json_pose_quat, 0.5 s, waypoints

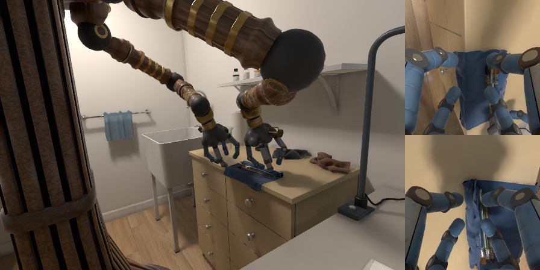R 636 -204 204, 31 -10 -94, -65 71 -29, 46, tips 0 -33 179, 33 0 179, 0 33 179, -33 0 179. L 537 -28 207, 44 5 -90, 62 70 34, 66, tips 0 43 179, 43 0 179, 0 -43 179, -43 0 179. Base. Camera 0 -781 494, 48 86 -18, 86 -50 -7
{"right": {"position": [0.636, -0.204, 0.204], "rotation": [0.129, -0.368, 0.914, -0.108], "gripper": 0.046, "thumb": [0.000, -0.033, 0.179], "index": [0.033, 0.000, 0.179], "middle": [0.000, 0.033, 0.179], "ring": [-0.033, 0.000, 0.179]}, "left": {"position": [0.537, -0.028, 0.207], "rotation": [0.200, 0.370, 0.901, 0.108], "gripper": 0.066, "thumb": [0.000, 0.043, 0.179], "index": [0.043, 0.000, 0.179], "middle": [0.000, -0.043, 0.179], "ring": [-0.043, 0.000, 0.179]}, "base": [0.000, 0.000, 0.000]}

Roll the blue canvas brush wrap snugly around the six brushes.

{"right": {"position": [0.628, -0.212, 0.200], "rotation": [0.130, -0.366, 0.914, -0.117], "gripper": 0.047}, "left": {"position": [0.574, -0.033, 0.206], "rotation": [0.145, 0.373, 0.910, 0.108], "thumb": [0.000, 0.044, 0.178], "index": [0.042, 0.000, 0.179]}}
